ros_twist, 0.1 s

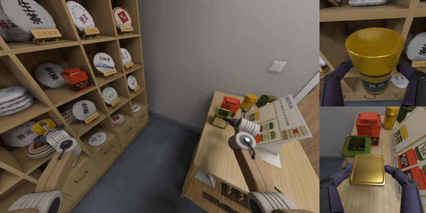R 567 -464 1011, 70 -43 -58, -52 -85 0, 64, tips 0 -50 146, 0 31 146. L 495 642 1003, 45 82 -35, 87 -49 0, 75, tips 0 51 146, 0 -41 146. Base. Head 0 38. Camera 106 1 1496, 79 0 -62, 0 -100 0

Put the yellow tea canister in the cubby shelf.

right_twist: {linear: {x: -0.007, y: -0.001, z: 0.004}, angular: {x: 0.00, y: 0.00, z: 0.00}}
right_gripper: {position: 0.050}
right_thumb: {thumb_x: 0.000, thumb_y: 0.000, thumb_z: 0.000}
right_index: {index_x: 0.000, index_y: 0.000, index_z: 0.000}
left_twist: {linear: {x: -0.005, y: -0.004, z: 0.005}, angular: {x: 0.00, y: 0.00, z: 0.00}}
left_gripper: {position: 0.061}
left_thumb: {thumb_x: 0.000, thumb_y: 0.000, thumb_z: 0.000}
left_index: {index_x: 0.000, index_y: 0.000, index_z: 0.000}
cmd_vel: {linear: {x: 0.124, y: 0.002}, angular: {z: 0.09}}
head: {pan: 0.00, tilt: 0.00}
